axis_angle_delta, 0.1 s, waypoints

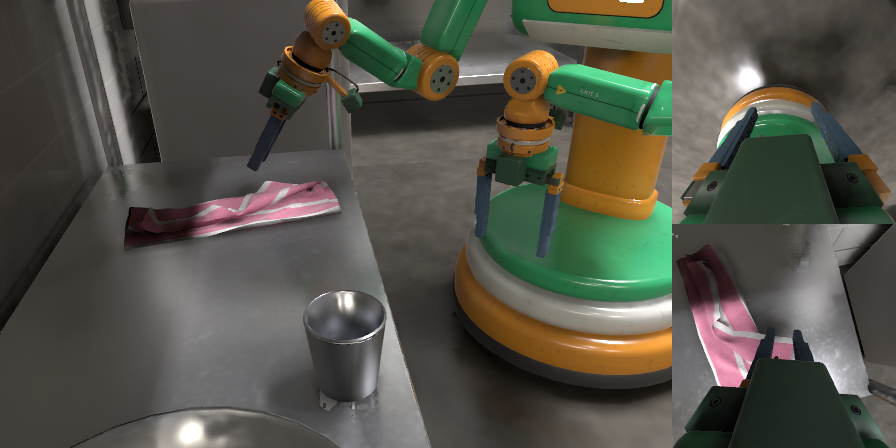R 360 -395 352, 23 -46 -86, -89 -46 1, 26. L 224 -40 266, 0 0 -100, 0 -100 0, 80. Camera 901 220 682, -66 -57 -49, -63 77 -4

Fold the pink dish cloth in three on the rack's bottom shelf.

right position: -0.2 0.8 -0.7; rotation: 0.97 0.12 0.21 1.2
left position: 0.0 0.0 0.0; rotation: -0.57 -0.81 0.09 0.1
